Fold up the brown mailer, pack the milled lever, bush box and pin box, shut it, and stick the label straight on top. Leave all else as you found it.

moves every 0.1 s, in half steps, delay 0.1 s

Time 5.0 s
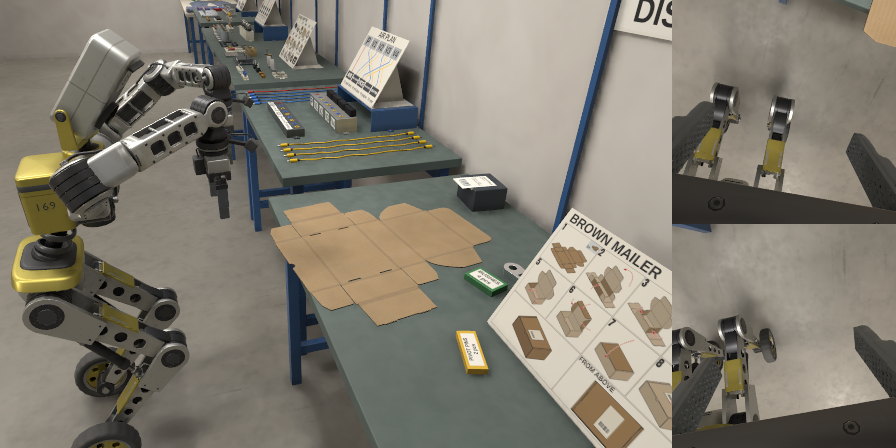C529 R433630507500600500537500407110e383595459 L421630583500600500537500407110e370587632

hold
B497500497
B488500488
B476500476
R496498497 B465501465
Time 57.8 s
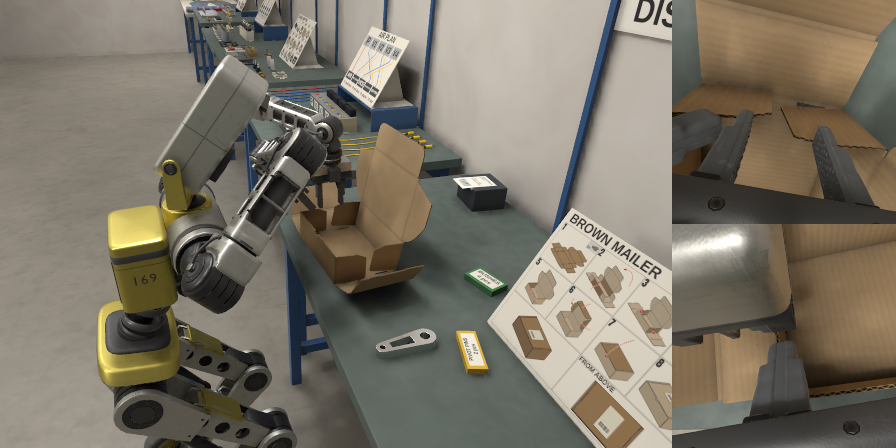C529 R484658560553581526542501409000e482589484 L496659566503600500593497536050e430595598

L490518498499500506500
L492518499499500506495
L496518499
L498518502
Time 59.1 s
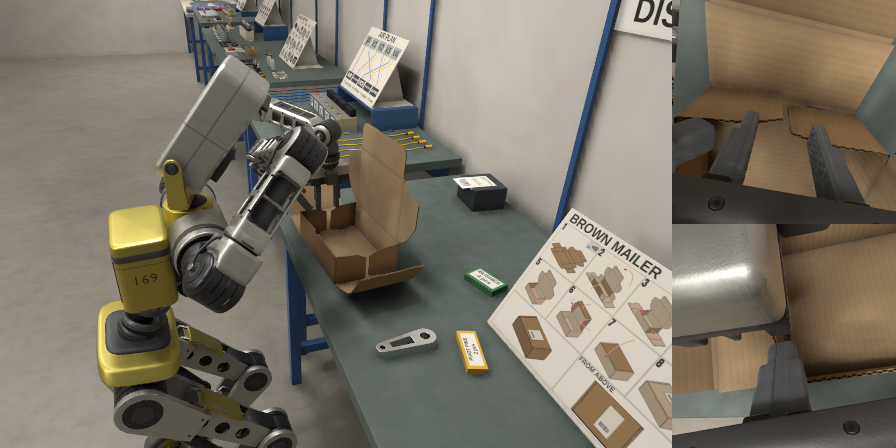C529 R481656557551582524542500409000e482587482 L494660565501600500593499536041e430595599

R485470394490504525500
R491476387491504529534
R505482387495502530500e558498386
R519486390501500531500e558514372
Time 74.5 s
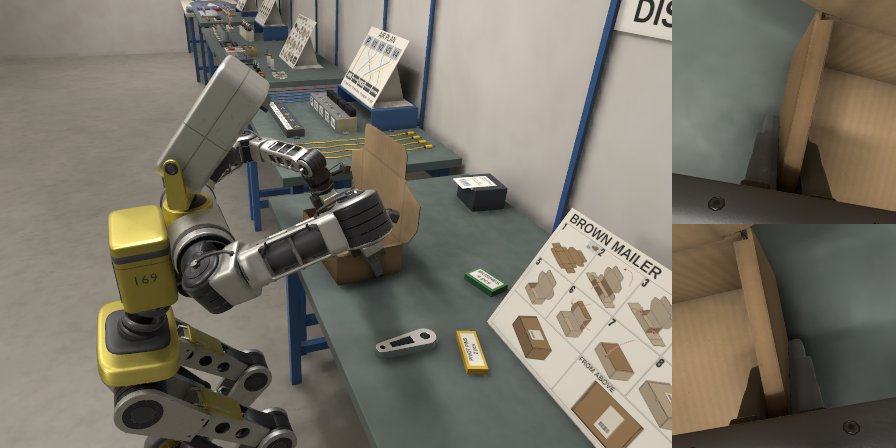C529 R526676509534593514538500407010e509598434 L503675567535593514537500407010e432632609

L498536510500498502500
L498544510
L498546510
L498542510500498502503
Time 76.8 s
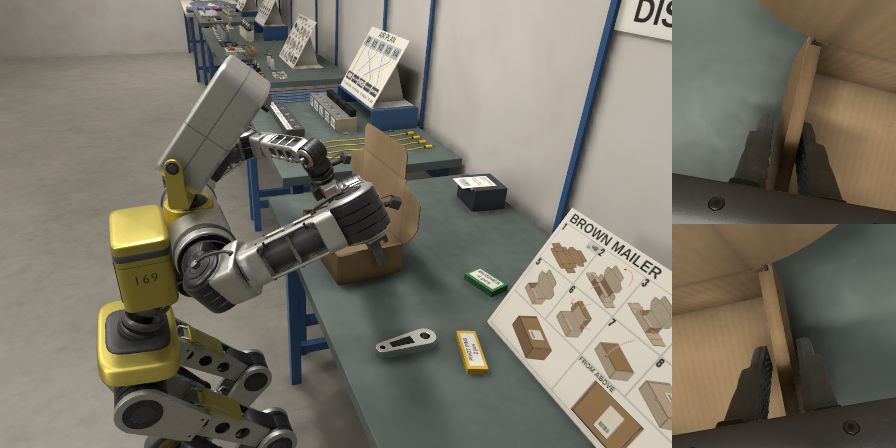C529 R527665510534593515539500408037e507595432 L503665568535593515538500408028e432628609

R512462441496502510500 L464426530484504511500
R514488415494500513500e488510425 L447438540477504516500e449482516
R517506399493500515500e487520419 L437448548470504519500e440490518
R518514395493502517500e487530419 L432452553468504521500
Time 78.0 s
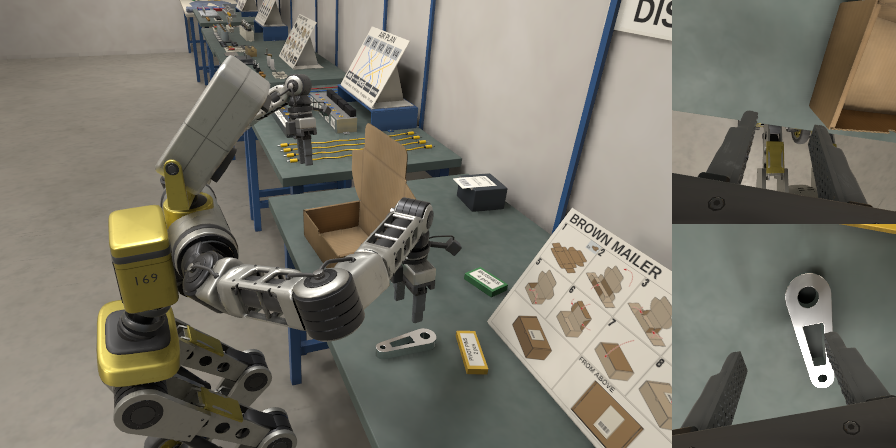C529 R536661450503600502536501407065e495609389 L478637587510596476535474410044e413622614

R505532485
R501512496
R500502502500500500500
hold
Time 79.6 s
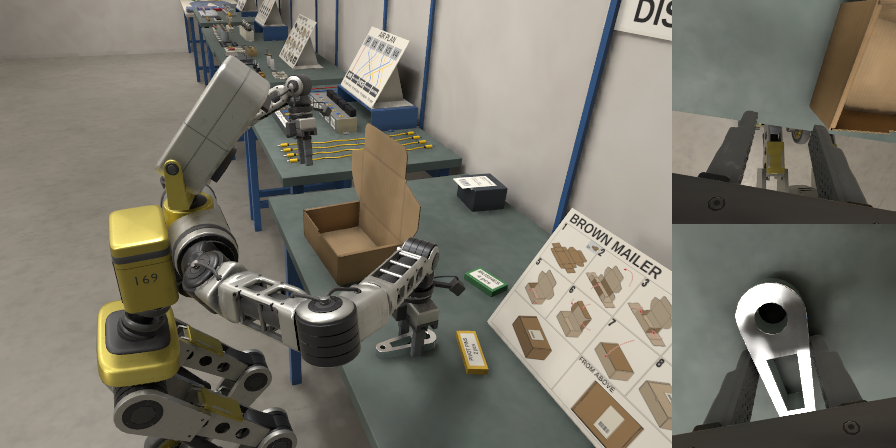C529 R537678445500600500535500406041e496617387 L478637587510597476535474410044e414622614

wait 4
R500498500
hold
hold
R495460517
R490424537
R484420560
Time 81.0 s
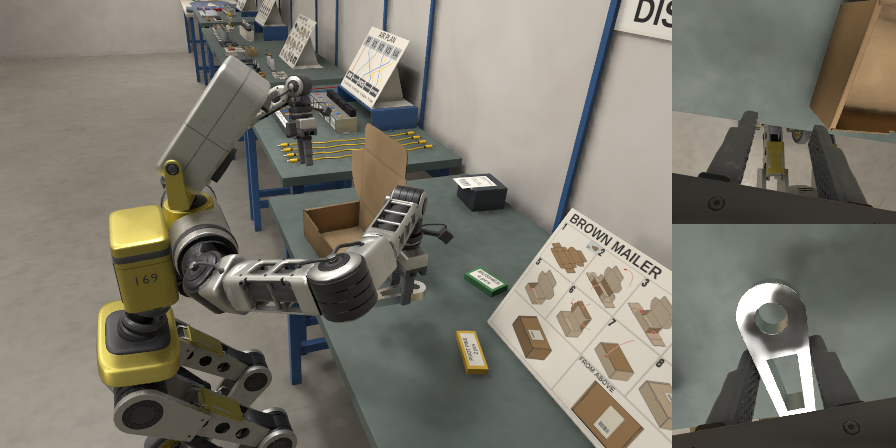C529 R532658465500600500535500406040e501607398 L478637587510597476535474410044e414622614

R477450589e516458574
R476462591e514464575
R474476595e513472579
R473494597e512480583
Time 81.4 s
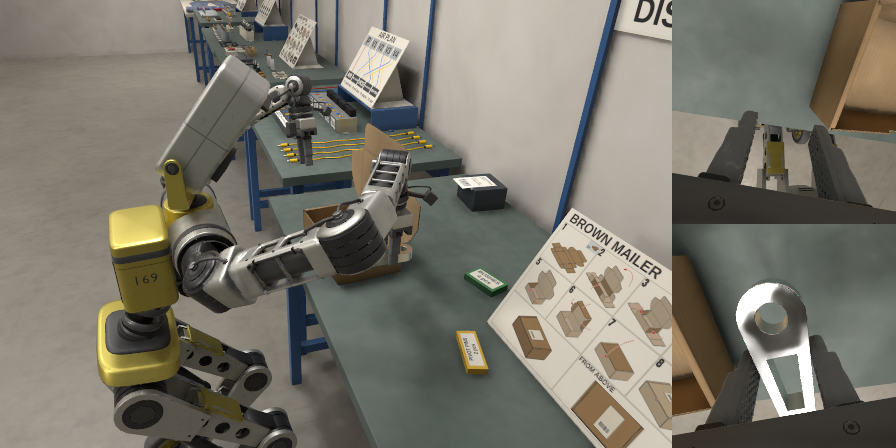C529 R527648485500600500536500407040e504597414 L478637587510597476535474410044e414622614

R475506601502498500500e512488587
R473514601e509494591
R473520599e503500592
R477530585e502508582
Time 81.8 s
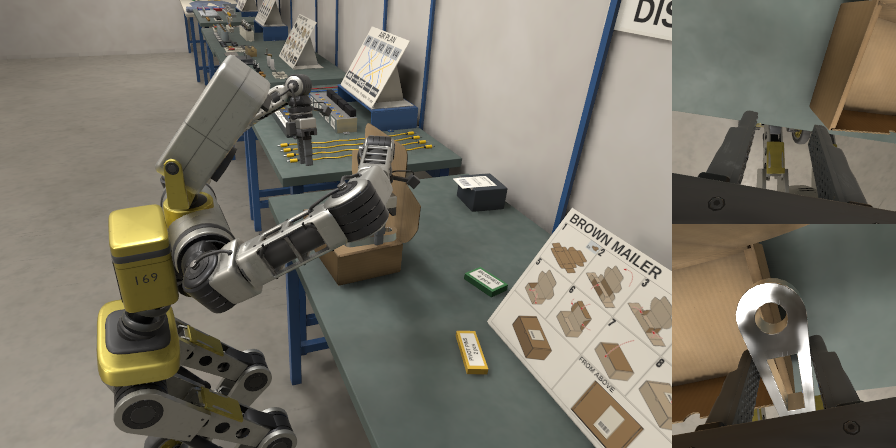C529 R521650507500600500537500407040e507594434 L478637587510597476535474410044e413622614

R482542568e503516565
R489558543e507522542
R494572521
R499574508
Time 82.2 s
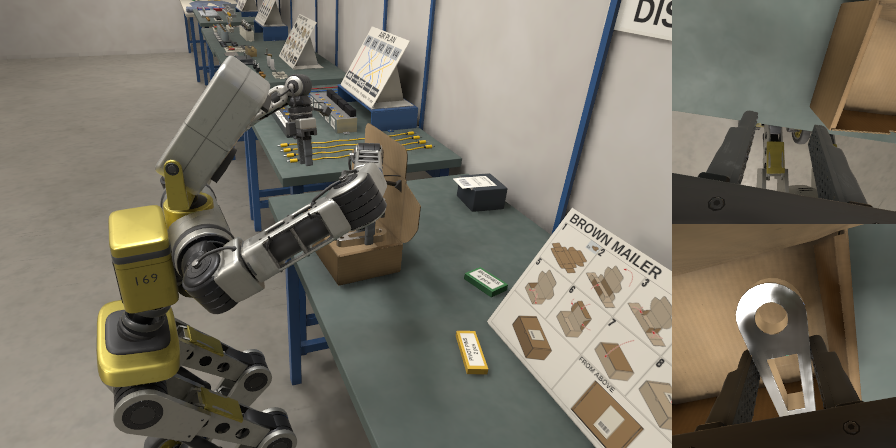C529 R517661520500600500537500407040e508597449 L478637587510597476535474410044e414623614

R500572500
R500560498
R500544498500500500510
R500522500
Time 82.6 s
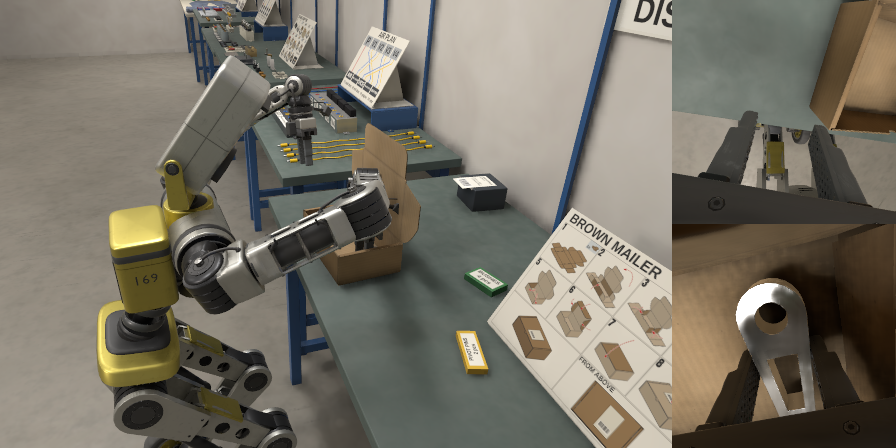C529 R517675521500600500537500407041e511604451 L478637587510597476535474410044e414622614

R500508500
hold
hold
hold
R500452500e490474496
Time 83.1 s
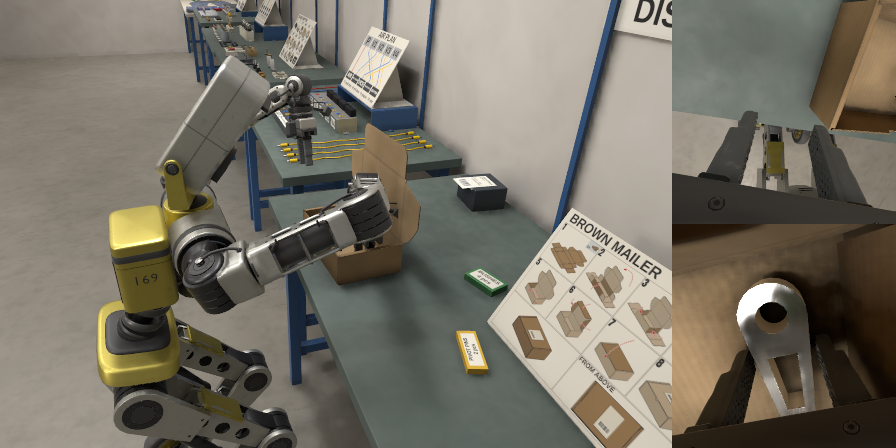C529 R517677521500600500537500407050e511605451 L478637587510597476535474410044e414622614

R500406498e481456491
R495394495e480454488
R488412488
R468448464
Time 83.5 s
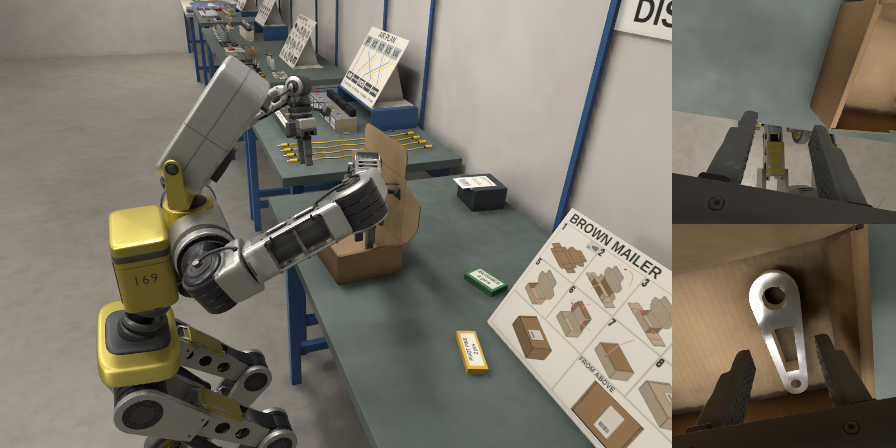C529 R517662520500600500537500407050e508598449 L478637587510597476535474410044e413622614

R452486445
R466502460
R488502486
hold
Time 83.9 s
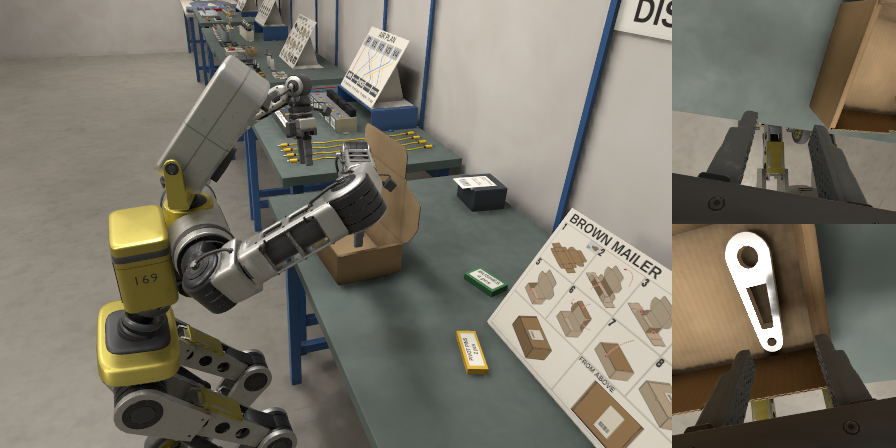C529 R510655512500600501537501407050e507594440 L478637587510597476535474410044e413622614

hold
B502500501
B510500505
R500502500 B523500512
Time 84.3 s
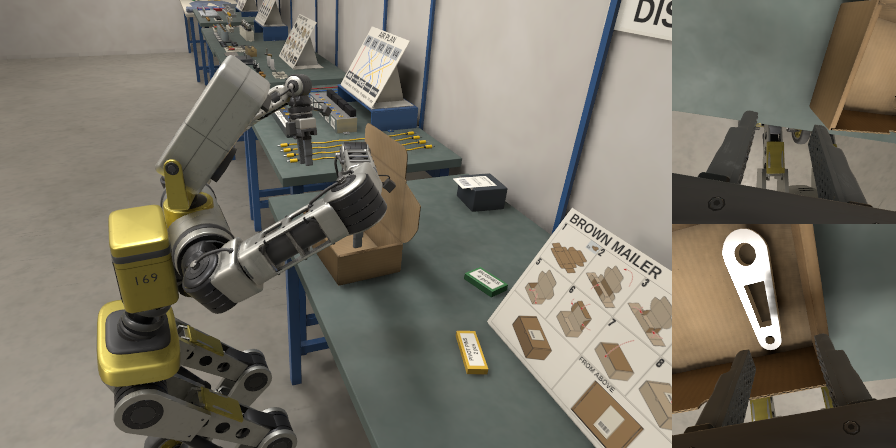C529 R510655512500600500537500407050e507594440 L478637587510597476535474410044e414622614

B533501518
B532501518
B520500511
hold
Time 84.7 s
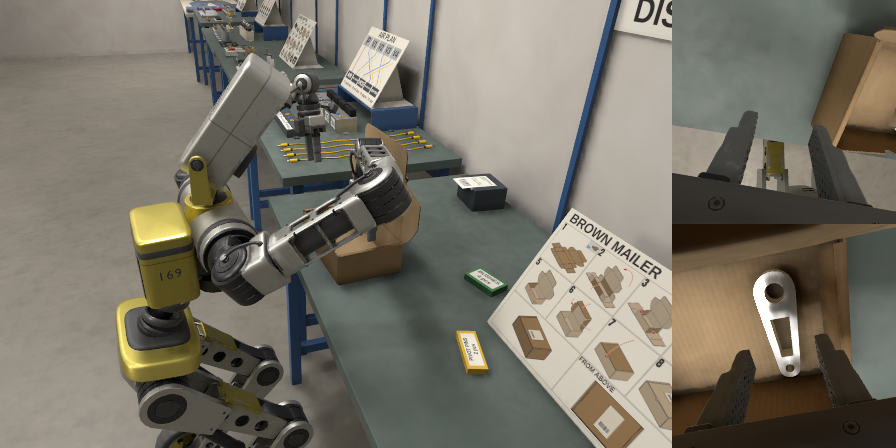C529 R519655521500600500541500409050e520594449 L485637595511597476540474412044e419622618

hold
hold
hold
hold
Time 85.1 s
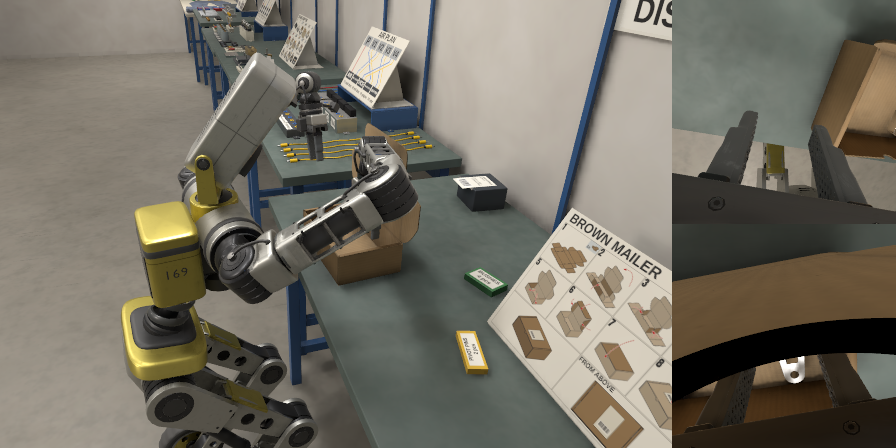C529 R520655522500600500542500409050e522594450 L485637596511597476540474412044e419622619

R501496494500502500519 L500498500498496502487
R505472468500518500500 L507494495491472507500
R513446437502536498500 L514488492484448513500
R516436418505546497500 L516482489479440515500
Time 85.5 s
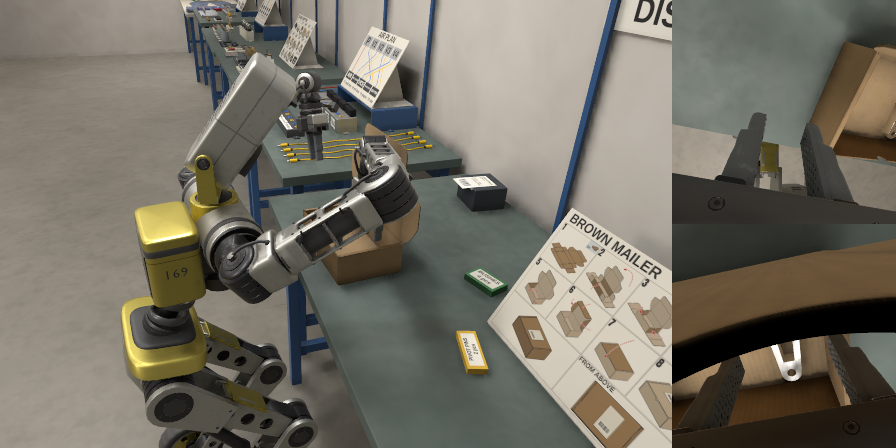C529 R521653519500600500536500407069e521593447 L486636596511596474548472417031e420622619

R517442410502550498500e473480408 L516482489477438516500
R518444408502550498500e468484411 L516484491477436516500
R518444408502550498500e468492415 L516484491477436518500
R518444408502552498500e467498421 L516484491476438520500
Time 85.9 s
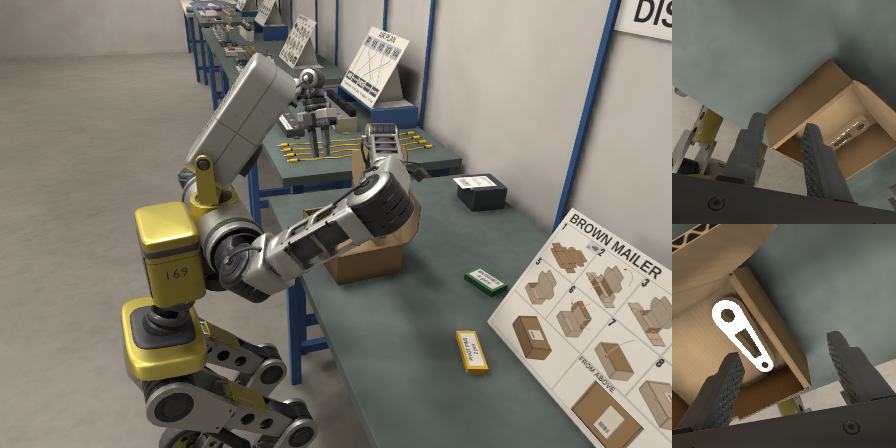C529 R525639500503600503500503400069e515588427 L490632593514592464583470454031e422621618

R520444408502552498500e466504427 L518484491476440522500
R519444410502552498500e465508433 L516482491476440524500
R523448415502552498500e469510444 L516484491475442526500
R533466437502552498500e480510464 L516484491473442526500
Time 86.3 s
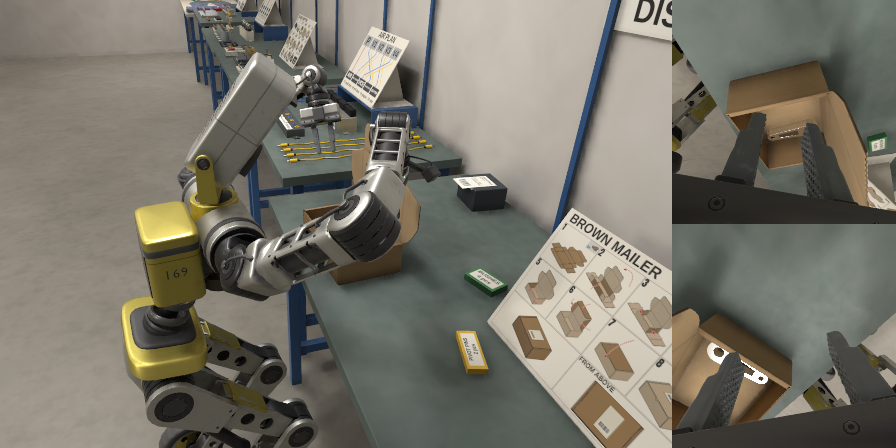C529 R529627480505600504462506408069e508589410 L493629591517588455598482502031e423619618

R545490463504552501500e492506485 L518484491473442528500
R561518498504550501500 L515484492473444530500
R575540525504546499500 L516484491472446532500
R580554540502538498500 L516486491472446534500
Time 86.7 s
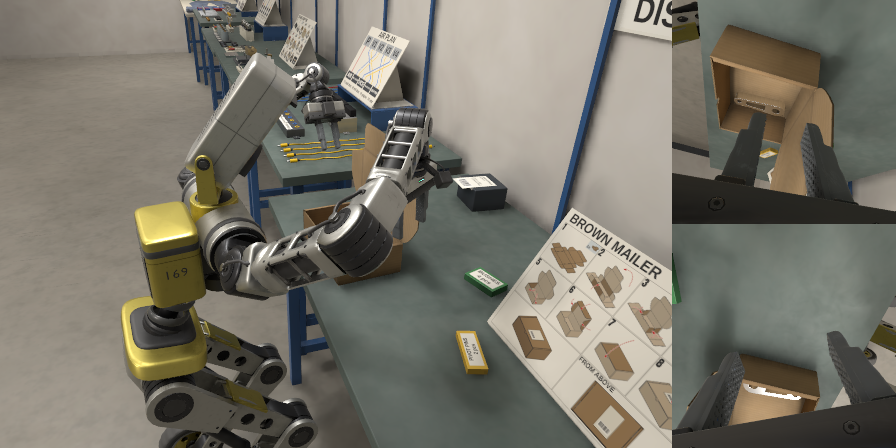C529 R538624471507600506429509430069e506591406 L497625589521582446589508545031e424618618

R581558546502526498500 L516484491472448534500
R583558549502514498500e537504559 L516484491472448536500e500490498
R585558547e538508565 L516484491469450537500e500488498
R583558547 L516482491469452537500
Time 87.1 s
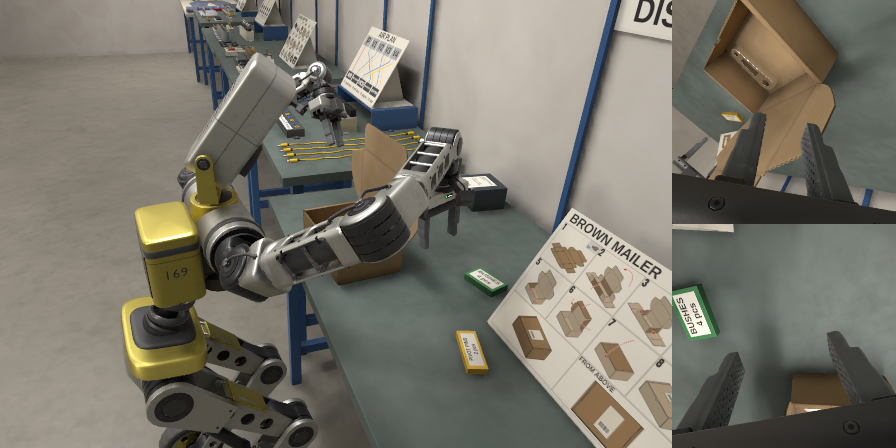C529 R556636481508600505416510447069e514592417 L500622587523575438558541571031e425617617

R583560549 L518482491469452539500
R583558549 L516484491469454541500
R583558549 L516484491469456541500
R583558549 L516484491468458543500
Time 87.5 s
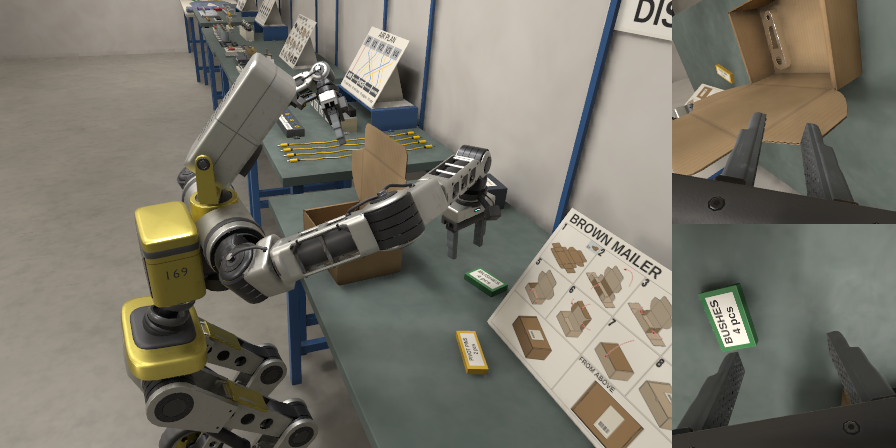C529 R574649491508600505416510447069e523598433 L504618585526566430515569571031e426615616

R579560548 L516484491468458545500
R555564536 L516484491468460545500
R529564519 L516484491468462545500
R513540508 L516482491468462547500
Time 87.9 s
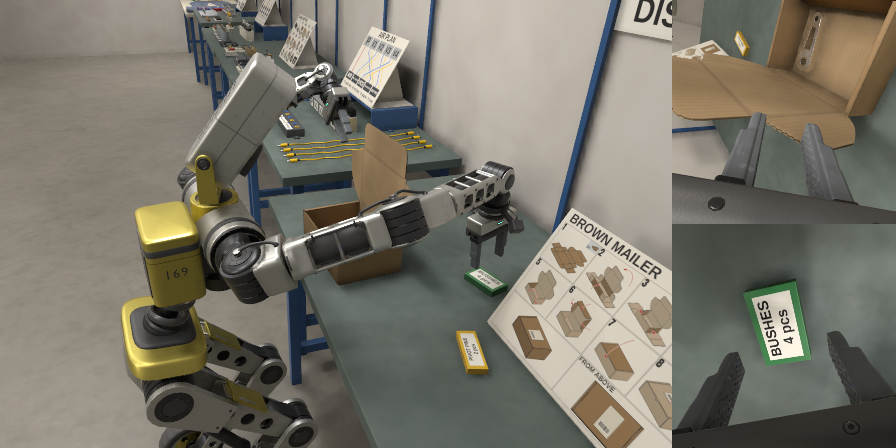C529 R590662500508600505416510447069e529610452 L507614583528558423469581549031e428614616

L516482491465464549500
L516484491465466549500e505490497
R502500500 L516484491467468551500
L516484491465470551500
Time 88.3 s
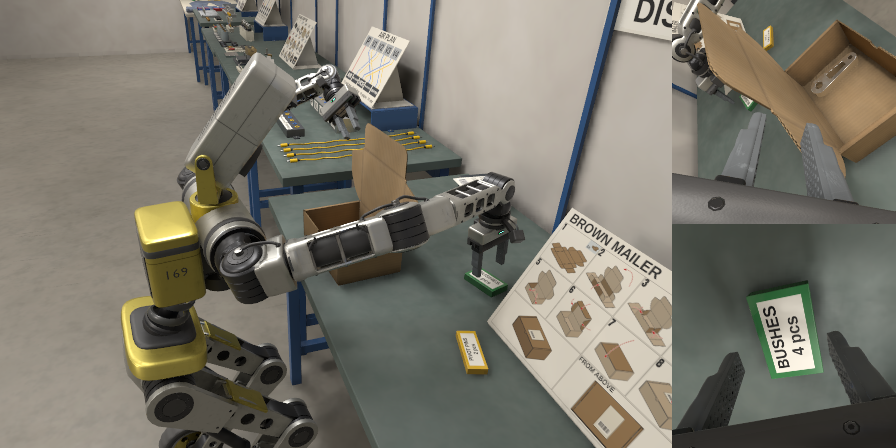C529 R591667501509599506416510447069e530612453 L511611581531548418430570515031e429613615

L516484491465472551500
L516484491465474553500
L516484491465474553500
L516484491464474555500
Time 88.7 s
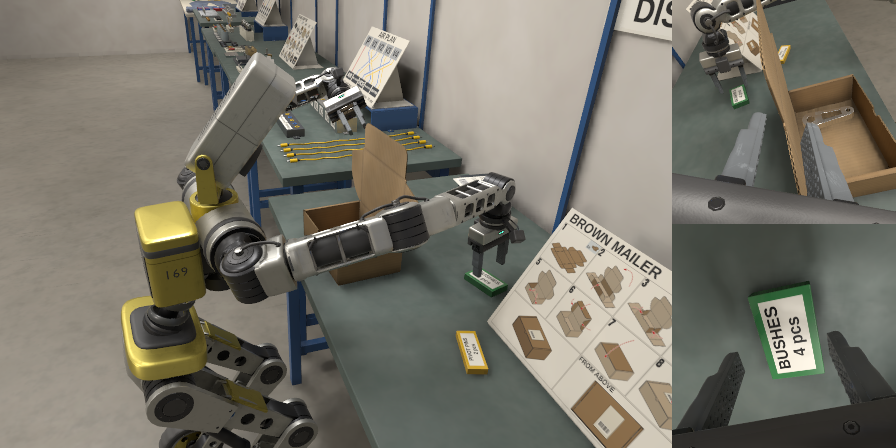C529 R592667501509599506416511447069e530613453 L514607578532538413409537483031e431612615

L514484490467478551500
L509490493479486531500
hold
hold
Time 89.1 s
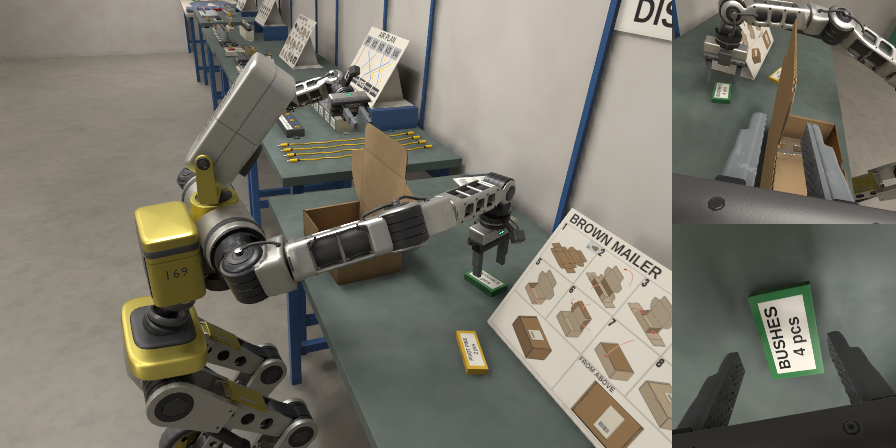C529 R592667501509599506416511446069e530613453 L517604577534529411407499464031e431612614

hold
L500500500
hold
R498500500
L498498498
hold
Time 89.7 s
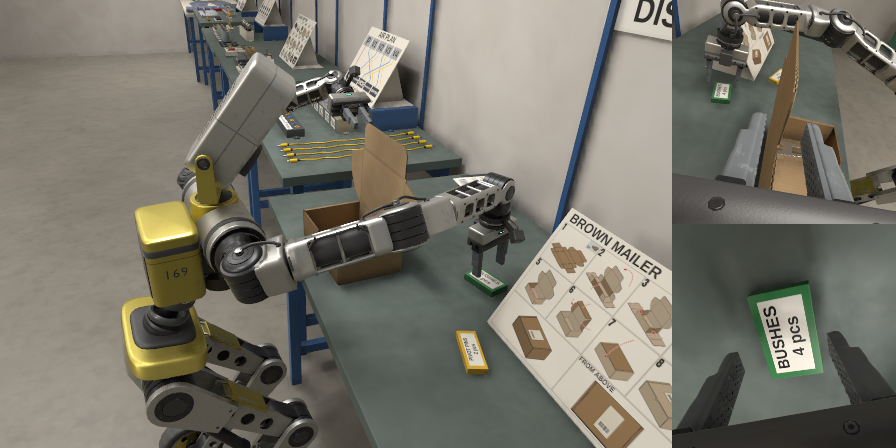C529 R591667501509599506416511446069e530612453 L517604577534529411407498464031e431612614

hold
hold
R500520500
R500540500
R500548500
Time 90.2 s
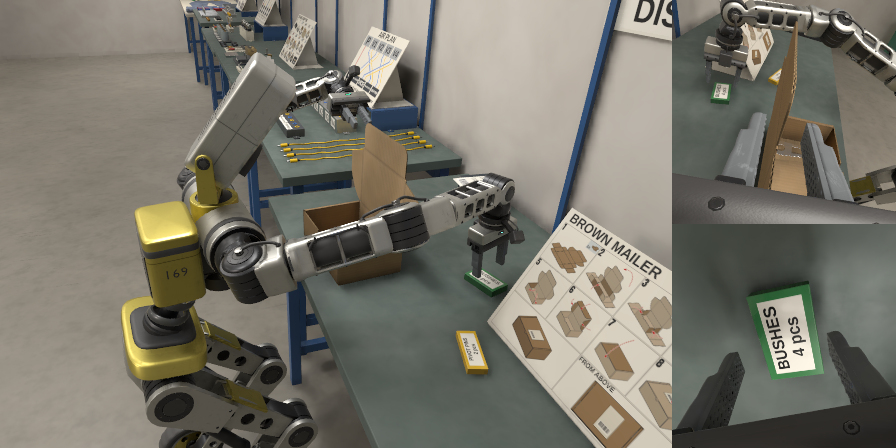C529 R592669501509599506416511447069e530613453 L517604576534529411407498464031e431612614

R500542500
R498524500
R500508502
R500500500
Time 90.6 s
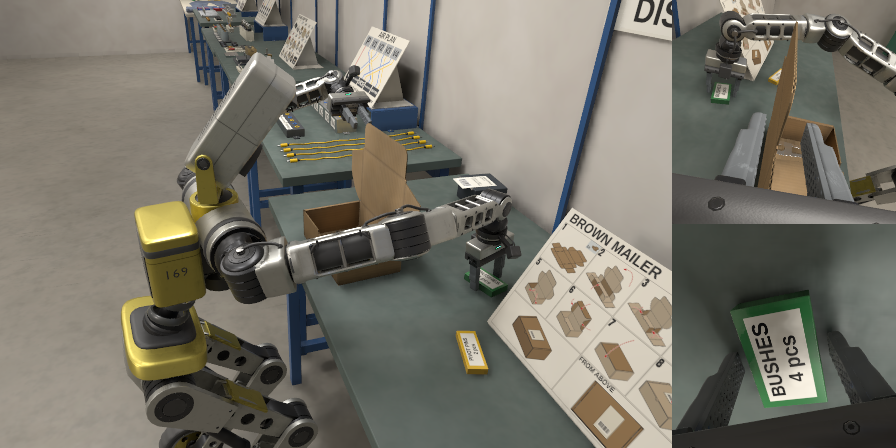C529 R591678501509599506416511446069e531617452 L517604576534529411407498464031e431612614

R500500500500502500473
hold
R500500500500500500500
hold
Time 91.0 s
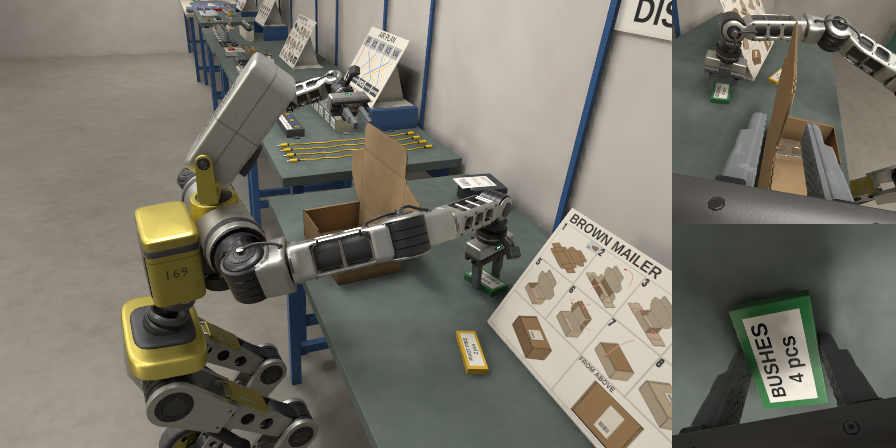C529 R592678501509599505416511447055e531617452 L517604577534529411407498464031e431612614

hold
hold
R496452499500494500500e493472503
R490406496498486500500
R483386495498476500500
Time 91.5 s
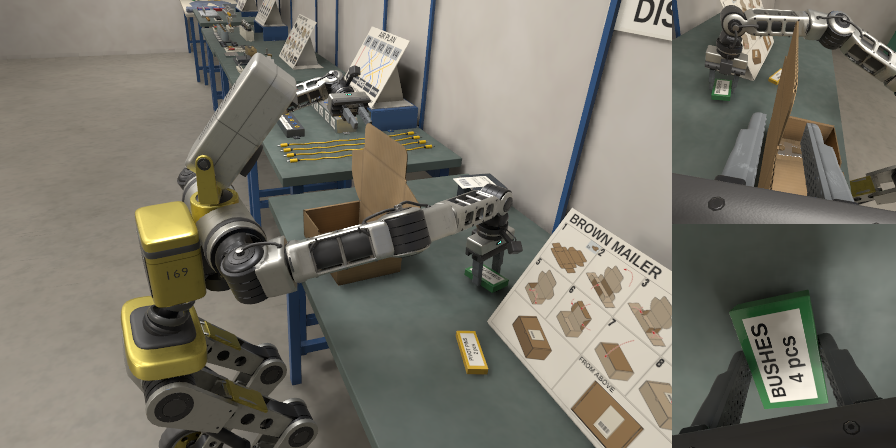C529 R591671500509599506418511444055e530614452 L517604576534529411407498464031e431612614

R477392492496468501500
R472392487496466501500
R466392486496466501500
R462392483496466501500
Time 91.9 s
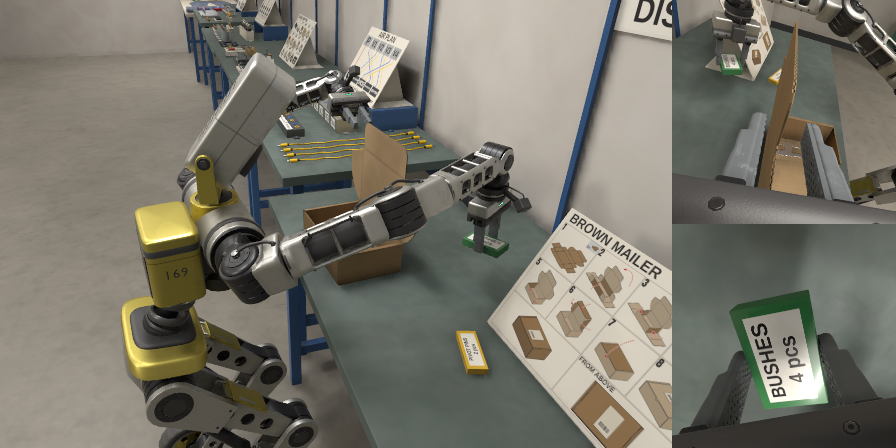C529 R585646498508600505433509426055e527604450 L517604577534529411407498464031e431612614

R458396483496466501500
R459408481496466501500
R467428478496466501500
R484458477496466501500
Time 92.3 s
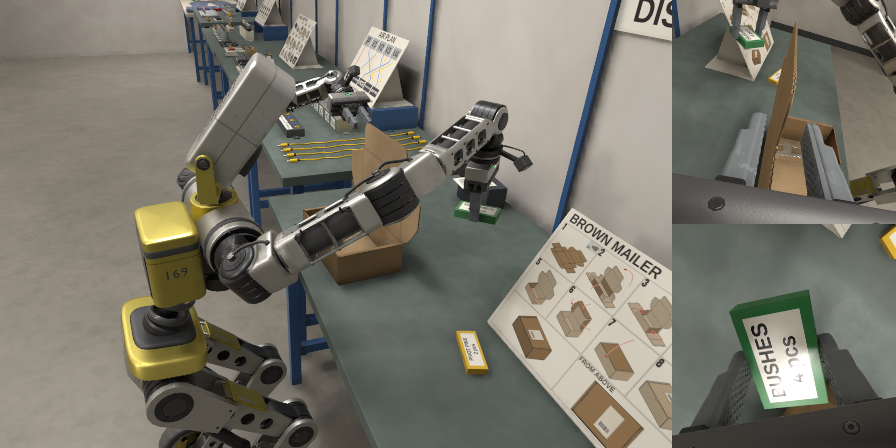C529 R577625494506600504455506411055e522594448 L517604576534529411407498464031e431612614

R492486476498466502500e494490485
R475498465498466502500e492488450 Le496492499
R447500453498466502500e486486414
R426498445498466502500
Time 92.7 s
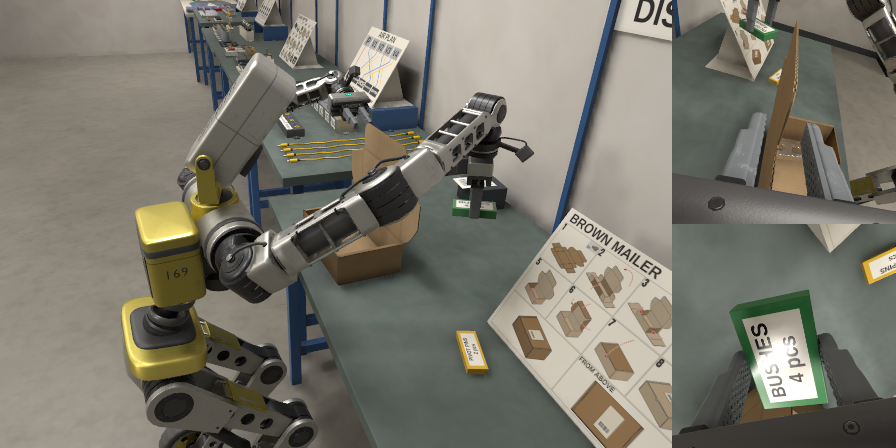C529 R571622487504600502480503402055e520591442 L517604577534529411407498464031e431611614

R415500441497466504500
R411500440497464504500
R410500444497464504500
R418506470497466504500e477508443
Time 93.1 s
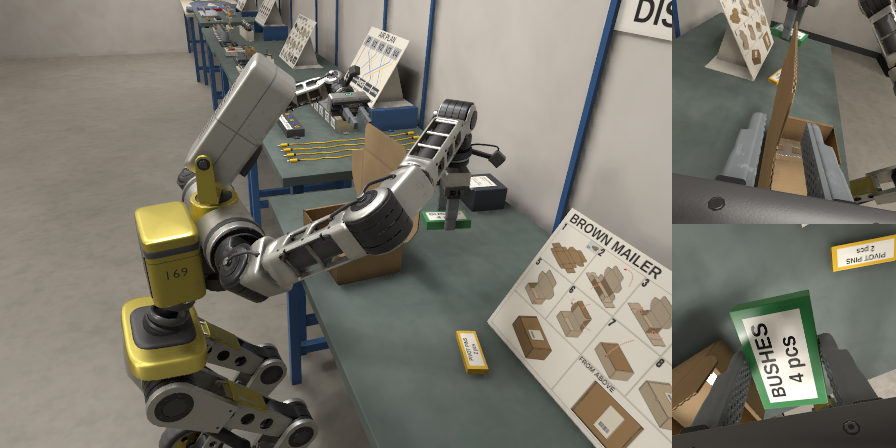C529 R553622475503600502507502400055e515591420 L517604576534529411407498464031e431611614

R429514502497468504500
R440522545497470504500
R451528575497474504500
R454532590498482502500e515482557
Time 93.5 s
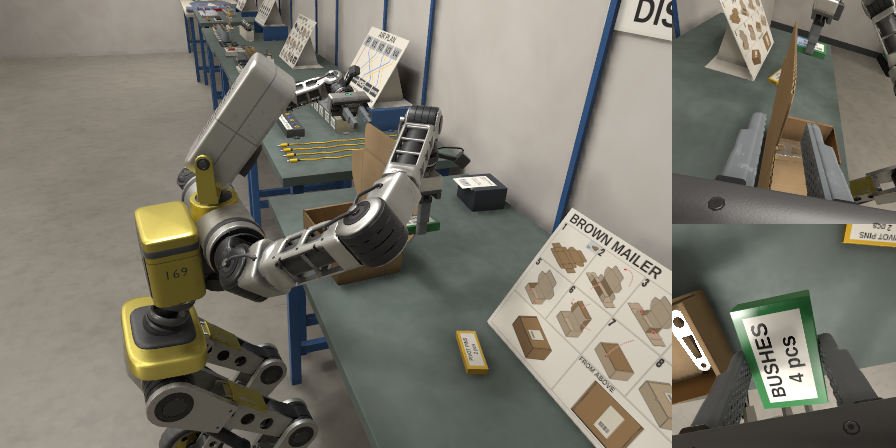C529 R538625478501600500531500405055e512592413 L517604576534529411407498464031e431611614

R456534594500492500500e512480563
R456532594e511482567
R456532594e510484573
R456532594e507486576
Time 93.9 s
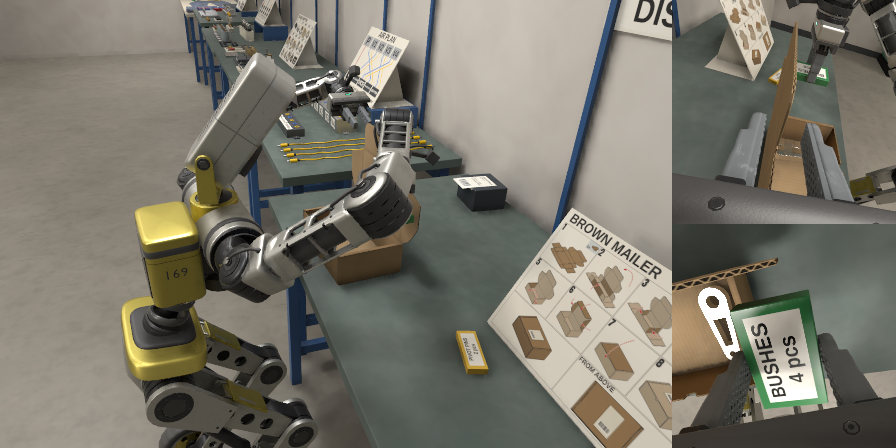C529 R528633499501600499537499407055e515588427 L517604576534529411407498464031e431611614

R456532594e504490582
R456532594e500494585
R456532592e495498588
R456532592e491502590
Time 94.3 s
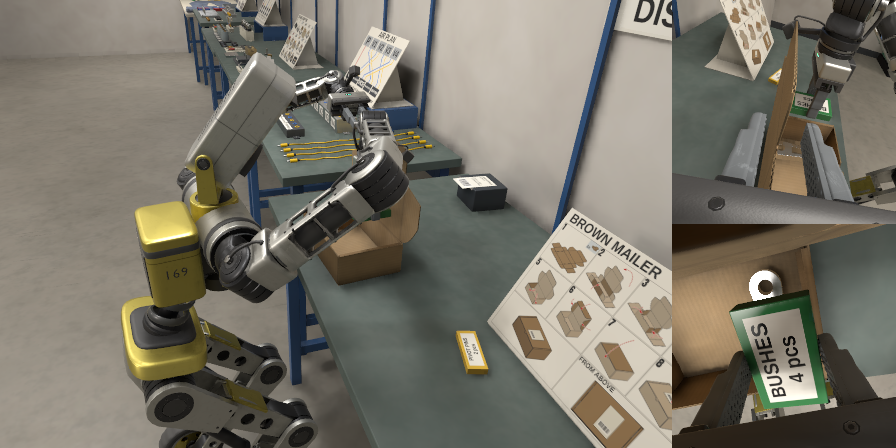C529 R518640520500600499537499407055e516586445 L517604576534529411407498464031e431611614

R456532594e487506591
R456532594502500500500e482512592
R458534590e479518590
R465542577e481522578
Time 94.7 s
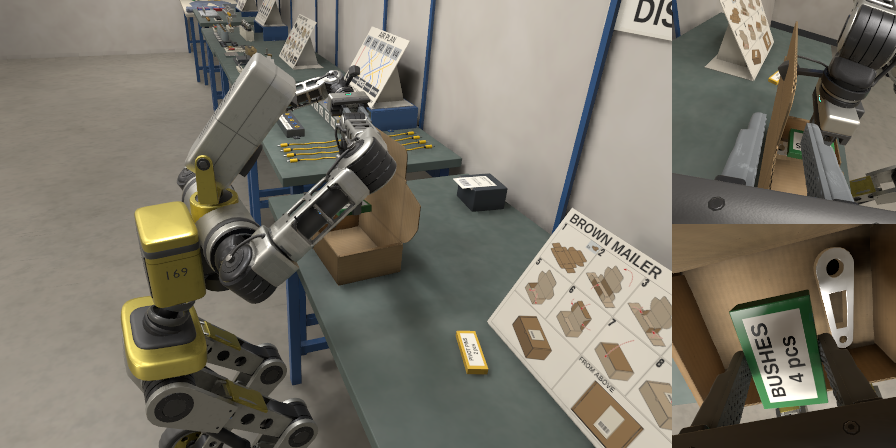C529 R508647540500600499537500407055e513587466 L517604576534529411407498464031e431611614

R473552562e487526563
R483566538e497528542
R493574519e506530525
R499576508e509530516
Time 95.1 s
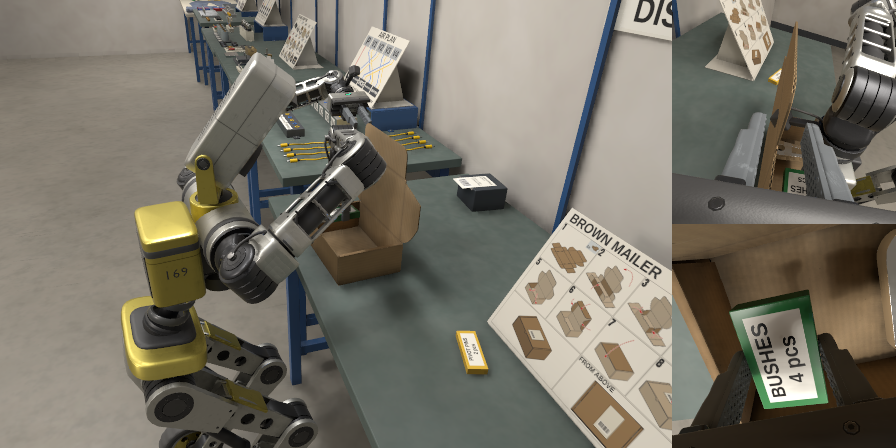C529 R503660551500600500537500407055e510593480 L517604577534529411407498464031e431611614

R500572502e510528512
R500558500e509522510
R500544500500500500510e507516507
R500524500500500500509
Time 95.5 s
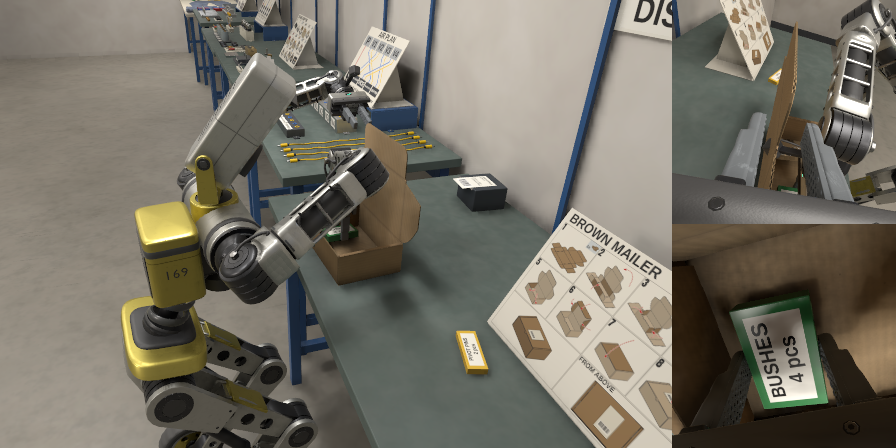C529 R503675552500600500537500407056e512599483 L517603576534529411407498464031e431611614

hold
hold
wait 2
R502454500
R502412498
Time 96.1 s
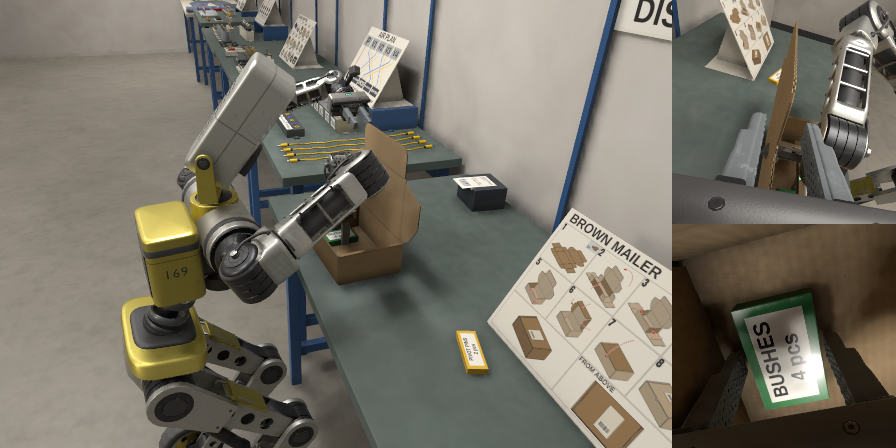C529 R503677552500600500537500407064e513600484 L517604576534529411407498464031e431611614

R504404489
R508420477
R518444456e504468452
R525468435e513474435
